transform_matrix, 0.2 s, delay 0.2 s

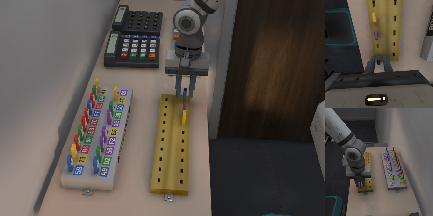R 521 -98 13, 0 0 -100, 100 5 0, 23. Camera 498 773 636, 8 -78 -62, -99 -12 3
matrix: -0.052 0.999 0.002 0.521 0.999 0.052 -0.002 -0.098 -0.002 0.002 -1.000 0.013; gripper: 0.023

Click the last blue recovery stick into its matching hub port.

matrix: -0.051 0.999 0.002 0.521 0.999 0.051 -0.002 -0.099 -0.002 0.002 -1.000 0.013; gripper: 0.000
